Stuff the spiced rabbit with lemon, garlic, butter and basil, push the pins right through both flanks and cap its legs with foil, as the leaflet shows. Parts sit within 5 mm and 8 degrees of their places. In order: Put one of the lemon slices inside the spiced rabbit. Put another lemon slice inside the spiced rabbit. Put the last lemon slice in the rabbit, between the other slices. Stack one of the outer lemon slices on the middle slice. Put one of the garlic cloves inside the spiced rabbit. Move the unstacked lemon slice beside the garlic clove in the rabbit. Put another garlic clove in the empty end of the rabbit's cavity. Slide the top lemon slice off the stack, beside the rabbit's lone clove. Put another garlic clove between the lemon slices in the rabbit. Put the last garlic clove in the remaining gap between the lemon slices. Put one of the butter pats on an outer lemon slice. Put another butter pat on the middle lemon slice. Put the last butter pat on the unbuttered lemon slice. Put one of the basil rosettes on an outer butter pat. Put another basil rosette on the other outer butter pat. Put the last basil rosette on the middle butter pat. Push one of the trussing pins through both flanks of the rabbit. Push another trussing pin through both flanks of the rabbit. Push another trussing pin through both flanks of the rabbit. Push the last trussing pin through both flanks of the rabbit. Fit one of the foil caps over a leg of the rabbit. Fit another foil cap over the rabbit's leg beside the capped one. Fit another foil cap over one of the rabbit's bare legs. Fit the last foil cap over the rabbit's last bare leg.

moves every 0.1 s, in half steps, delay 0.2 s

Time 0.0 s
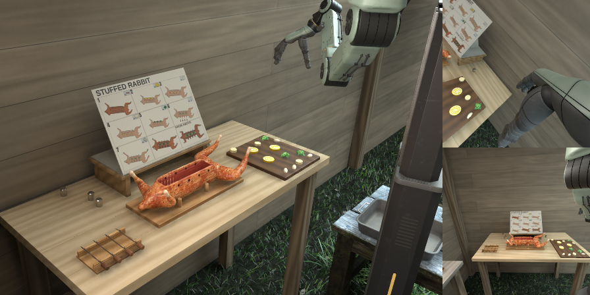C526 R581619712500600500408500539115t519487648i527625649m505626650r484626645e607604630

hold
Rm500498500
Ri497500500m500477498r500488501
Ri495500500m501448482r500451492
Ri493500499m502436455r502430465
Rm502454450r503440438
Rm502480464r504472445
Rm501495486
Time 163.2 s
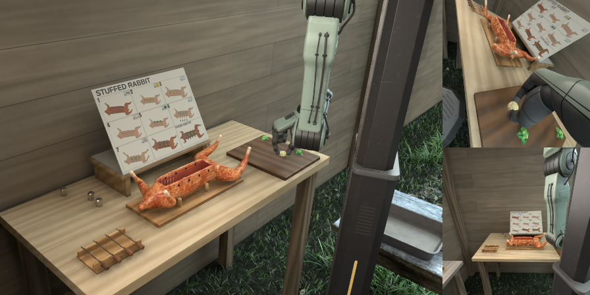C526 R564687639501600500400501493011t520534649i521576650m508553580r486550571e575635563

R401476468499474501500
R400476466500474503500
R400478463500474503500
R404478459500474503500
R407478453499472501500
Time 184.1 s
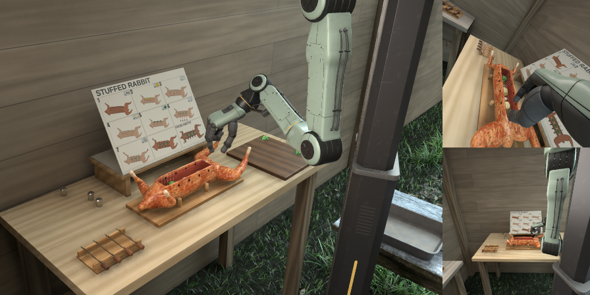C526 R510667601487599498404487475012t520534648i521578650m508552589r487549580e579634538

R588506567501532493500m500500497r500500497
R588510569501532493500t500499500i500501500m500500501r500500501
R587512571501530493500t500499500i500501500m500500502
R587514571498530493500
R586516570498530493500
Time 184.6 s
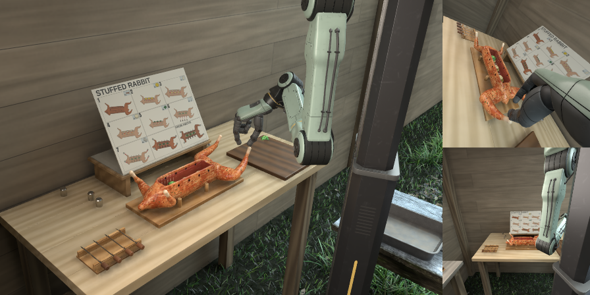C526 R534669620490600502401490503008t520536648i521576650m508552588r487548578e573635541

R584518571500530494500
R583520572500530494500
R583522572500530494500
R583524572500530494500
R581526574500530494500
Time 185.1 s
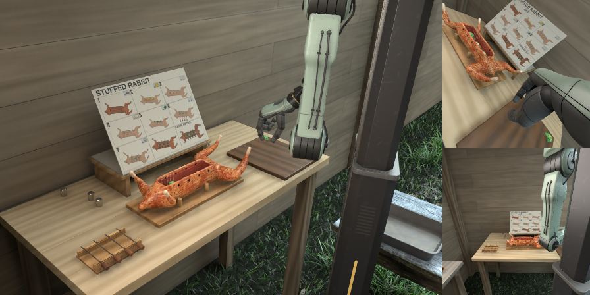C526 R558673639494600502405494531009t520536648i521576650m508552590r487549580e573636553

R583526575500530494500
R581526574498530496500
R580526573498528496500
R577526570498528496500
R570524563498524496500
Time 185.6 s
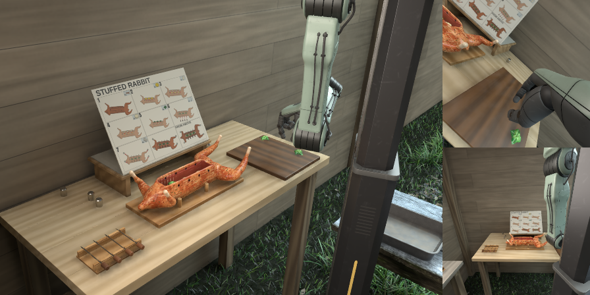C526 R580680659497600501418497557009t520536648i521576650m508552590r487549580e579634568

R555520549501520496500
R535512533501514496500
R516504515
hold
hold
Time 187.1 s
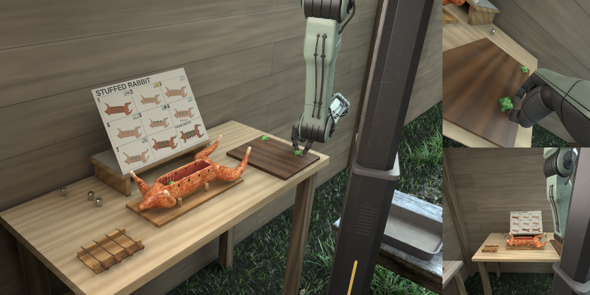C526 R592699667500600500425500566009t520536648i521576650m508552590r487549580e582633573

R470500441500470500500m500500496r500500496
R468500440499470501500t500502500
R470500441499470501500m500500496r500500497
R470500441497470500500m500500497r500501497
R471500440497470500500t500501500m500500497
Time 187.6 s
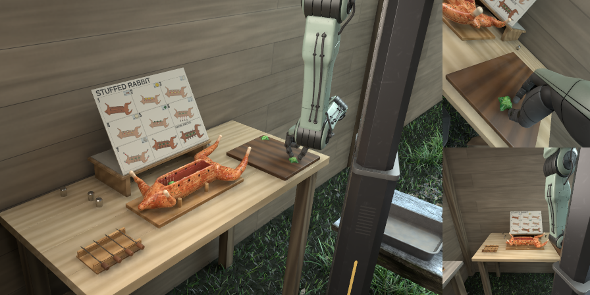C526 R584699651500600501409499542005t520538648i521573649m508552586r487549576e578635564

R471500440500470500500t499498500i499503501m500500503r500499505
R471500440499470501500m500501504r500499506
R471500443499470501500
R474500448499474501500m500500503
R479502453497478500500m500500502
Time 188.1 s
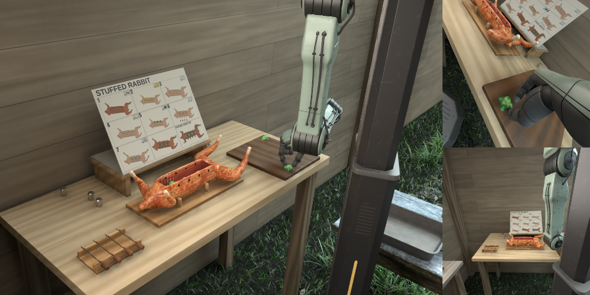C526 R576699635499600501401499514009t519537648i521576650m508553587r487548579e573636555

R483500462499482499500
R486500471500486500500m500500501
R489500479499490501500
R492500482499492501500t500497501i499503500
R495500490t500493501i499506500
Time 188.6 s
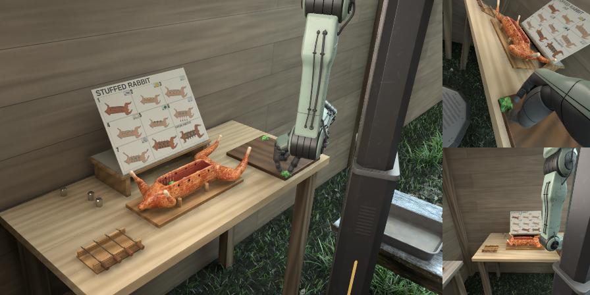C526 R571699624500600501400500496009t519536648i521576650m508553589r487548580e571636550

Rt500490500i499509500
Rt500489500i499511500
Rt500492500
hold
hold
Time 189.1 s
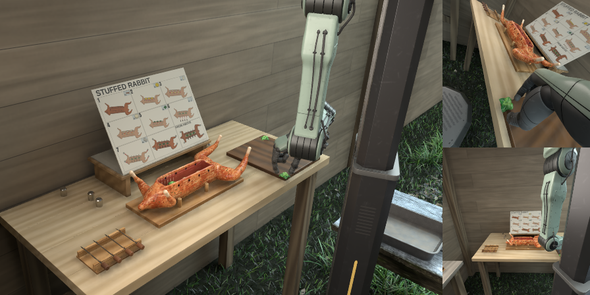C526 R570699622499600500400499494025t519525649i520587650m508553590r487548580e571636549

hold
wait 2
R501500490
R501500482500502500500
R501500479
R499502480499502499500
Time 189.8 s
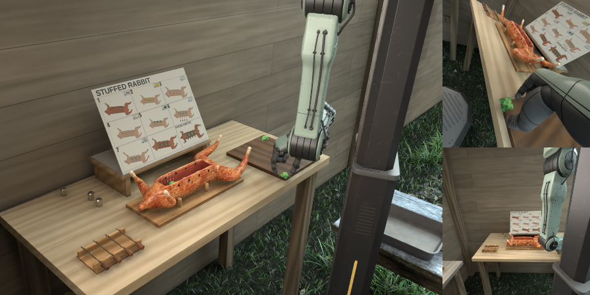C526 R570699621499600500400499494029t519523649i519590650m508553590r487548580e570635547

R501508487
R500512494
hold
R500504500
Rt500504500i500498500
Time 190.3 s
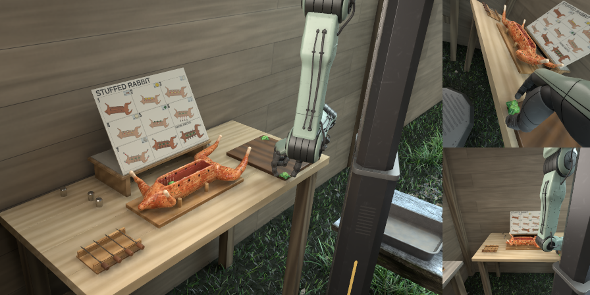C526 R570701617500600500400500495029t519523649i519590650m508553590r487548580e569635545

Rt500507500i500495500
hold
Rt500505500i500495500
Rt501500500i500499500
Rt501503499i501496499m500500498r500500498
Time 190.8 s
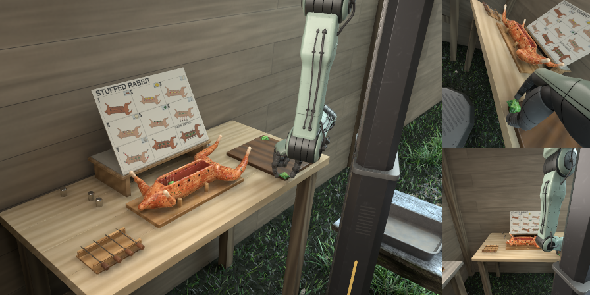C526 R570701617500600500400500495022t519528649i520586650m508553590r487548580e569635545

Rm500500496r500500497
Rt500505499i500495499r500500496
Rm500500496r500500497
Ri500496500m500500497r500501497
hold
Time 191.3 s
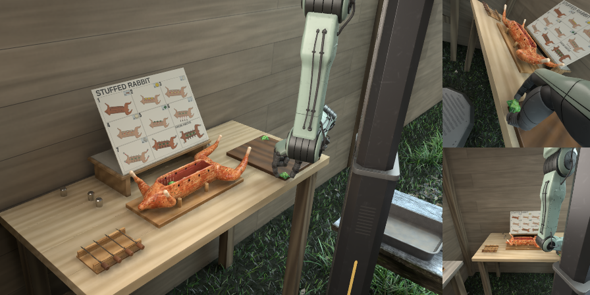C526 R570701617500600500400500495021t520529649i520585650m508553586r487549576e569635545

R500498500
R500490500
R499482499
R496468499500498500500
R489456495501494499500
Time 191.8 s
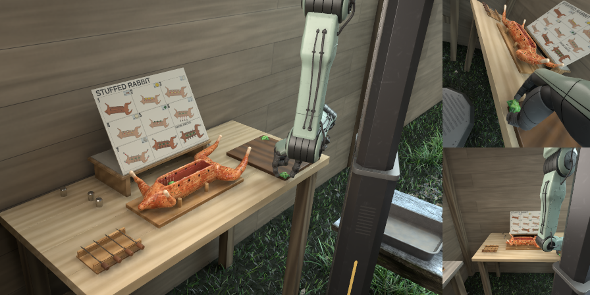C526 R570699617500600500400500495021t520529649i520585650m508553583r487550574e569635545

R463450484501488496500
R437448474501482496500
R425454468503478494500
R423460468503478494500
R421464473501480496500
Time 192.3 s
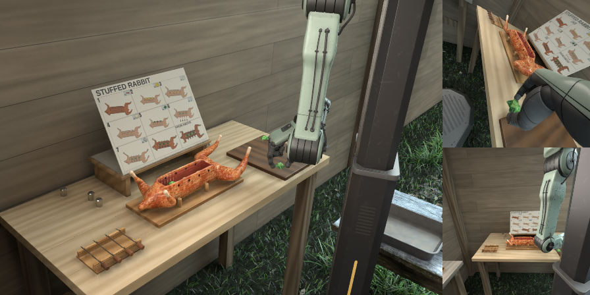C526 R560687613503600501401504484021t520529649i520585650m508553583r487550574e570634538

R423468477503480497500
R424472478501478499500
R424474481501478499500
R422476484501478499500
R419480484501476499500
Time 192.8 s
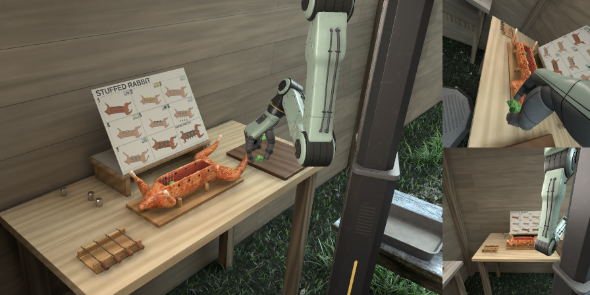C526 R540677606509599505407510465021t520529649i520585650m508553583r487550574e576634537

R416484484503474500500
R412488486501474501500
R403492483501474501500
R396494482501474501500
R396496482500474500500
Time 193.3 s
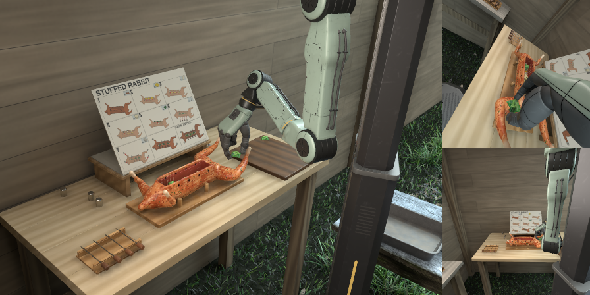C526 R517673602511599510418515444021t520529649i520585650m508553583r487550574e576636549

R400500483500476500500
R418500488501478501500
R440500490501484501500
R467500494500492503500
hold
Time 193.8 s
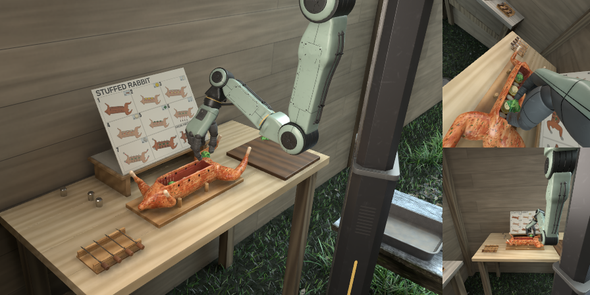C526 R491672598510598515433518427021t520529649i520585650m508553583r487550574e563635561

R500498500
hold
R500504500
R503522497
R508542494
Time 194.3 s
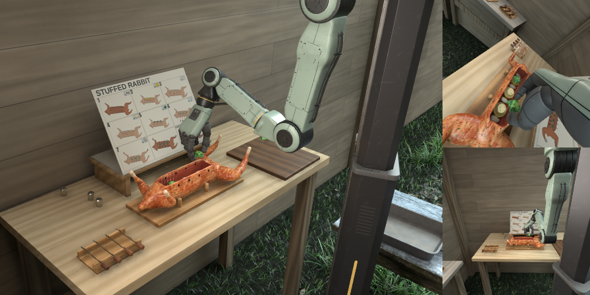C526 R489672597509599515435517426021t520529649i520585650m508553583r487550574e563635562

R508554494
R504552496
R501542499
R500528500t499503499m500500499r500500499
R499514501t500501500i500499500r500500499
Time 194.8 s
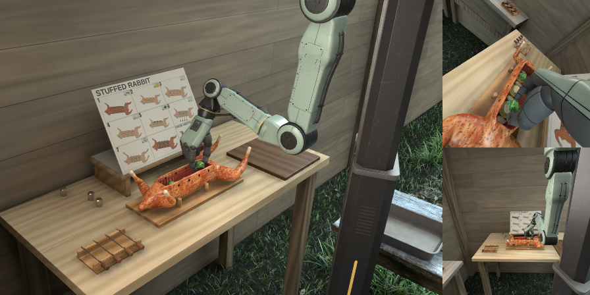C526 R490684596509599514435517426021t520529649i520585650m508553583r487550574e566635559

R500504500t500499500i500501500m500500501r500500501
Rm500500501r500500501
Ri500501500
Rt501499500i500501500
Rt501497500i500503500
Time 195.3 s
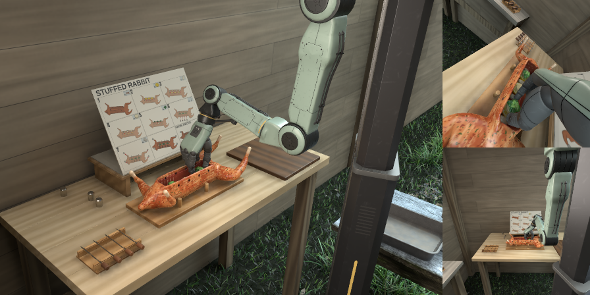C526 R490687596509599515435517426023t519528649i520586650m508553583r487550574e567635559

Rt500496500i500503500
Rm500500502r500500502
Rm500500504r500499503
Rm500500504r500499504
Rm500500504r500499503
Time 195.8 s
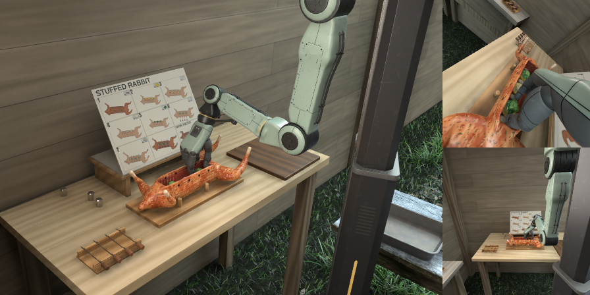C526 R490687596508599515435517426028t520524649i520589650m508553585r487549575e567635559

Ri500499500r500500502
hold
Rr500500501
R500498500
R500484500
R500466500
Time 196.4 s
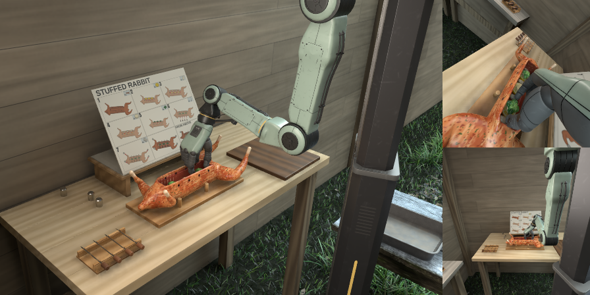C526 R490687596508599515435517426028t520524649i520589650m508552589r487548579e567635559

R501448501500502500500
R504440507500508500500t500501500i500497500
R519454523497520500500t500505500i500494500
R535474544496530502500t500508500i501491500
R551486565496534502500t500510500
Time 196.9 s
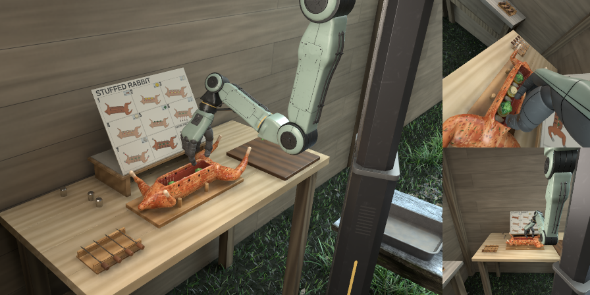C526 R492674598509599514429516431025t520525649i520586650m508552589r487548580e566635560

R563492579496536502500t500504500i501493500
R566496584497534503500t500503500
R565498586499532501500t500499500i500498499
R564502587500532500500t500504500i500496499m500500498r500500498
R563504587500532500500t500502500i499500500m499500500r499500500
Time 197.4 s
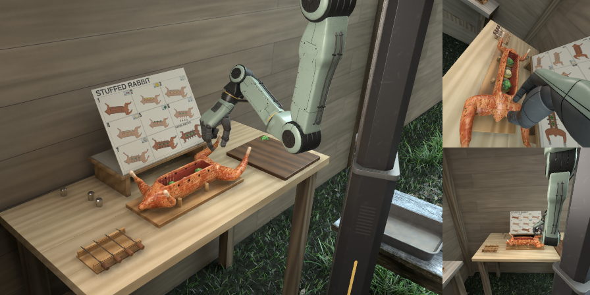C526 R508672619509599506410511457012t520533649i521577650m508552589r487548580e569635561

R563506587499532501500t500501500i500499500
R562506591500532503500t500503499i500497499m500500499r500500499
R559510592501532501500t500501500i500501500m500500501r500500501
R558512590501532501500
R558512590501532501500r500500501
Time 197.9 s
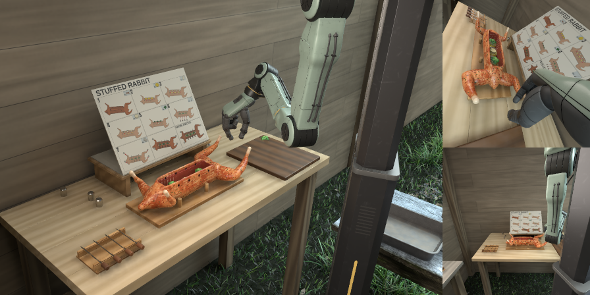C526 R526673643507600502401507487007t520537648i521574649m508552588r486548579e569634570

R557514592501534501500
R555516593501534501500
R554516595501534501500
R552518593503534503500
R552518593503534503500
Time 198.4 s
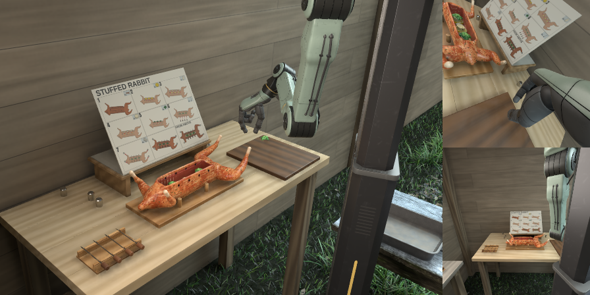C526 R541677669504600499402505518009t520536649i521576650m508552590r486548580e572631584

R552520593503534503500
R550520593503534503500
R548520589503532503500
R546518585504530501500
R536514570504524501500
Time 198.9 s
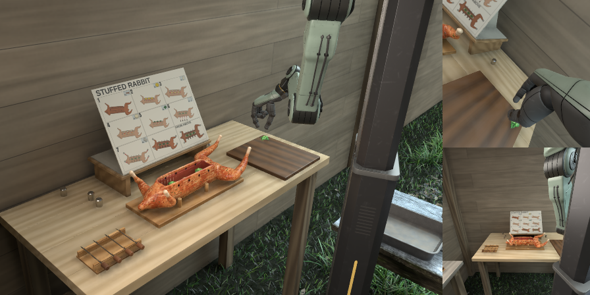C526 R555683694500600498412501548009t520536649i521576650m508552590r486548580e577625599

R527510550503518500500
R514506526503510500500
hold
hold
hold
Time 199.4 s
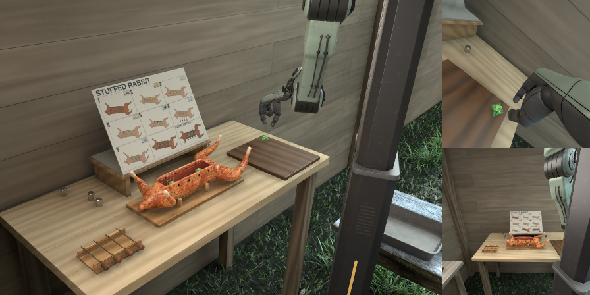C526 R561685706499600500420499560009t520536649i521576650m508552590r486548580e579621606

hold
R500524500
R500546500500502500500
R500550500
R500544500
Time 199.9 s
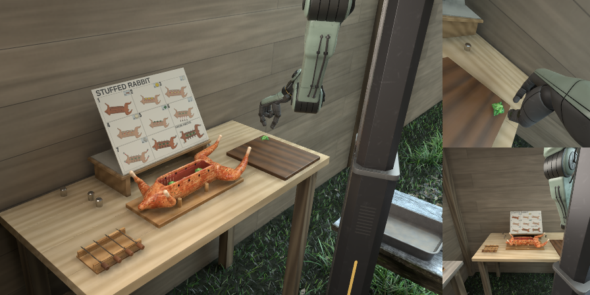C526 R561690705499600500420499561009t520536649i521576650m508552590r486548580e579621607

R497536492501498499500
R492526482501496499500
R488512464500490500500
R486502448500482500500
R488500437500476500500
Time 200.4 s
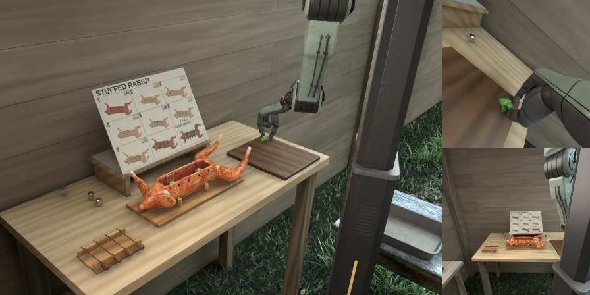C526 R560699701500600500418500557009t520536649i521576650m508552590r486548580e579622605

R491500434500474500500
R494500434500476500500
R497500436499478501500
R499500436499480501500
R504500435497482500500
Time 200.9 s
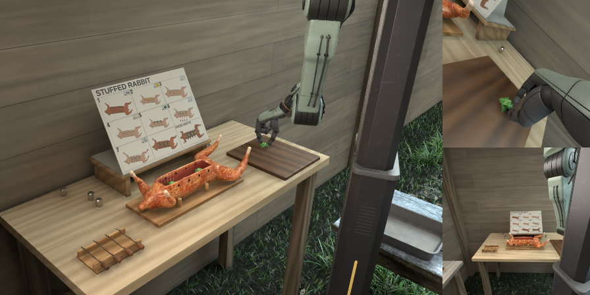C526 R558699684500600501407499538009t520536649i521576650m508552590r486548580e577628592

R506502432497482500500
R508502433497484500500
R509500435497486500500
R511500436500488500500
R514500436500490500500
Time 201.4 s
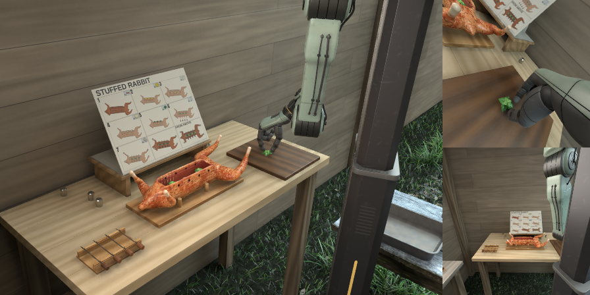C526 R559699665499600500403499523009t520536649i521576650m508552590r486548580e577632579

R514500436497490500500
R515500437497490500500
R515502437499490499500
R516502436499490499500
R519500436497490500500
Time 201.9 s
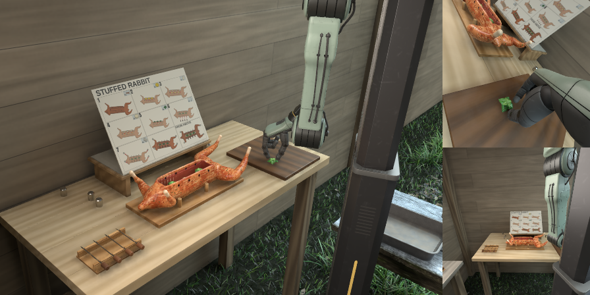C526 R563699648499600501401499513009t520536649i521576650m508552590r486548580e575635565

R518500437497488500500
R518500440500486500500
R515500446500486500500
R514502453499486499500
R512502461499490499500
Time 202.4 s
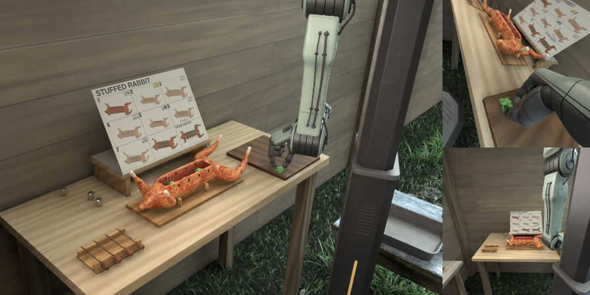C526 R568698631499600501400499501009t520536649i521576650m508552590r486548580e573636553

R509500470497492500500
R505500477497494500500
R504500481499496499500t500498500i500502500
R502500489t500494500i499505500
R500500497t500491500i499509500
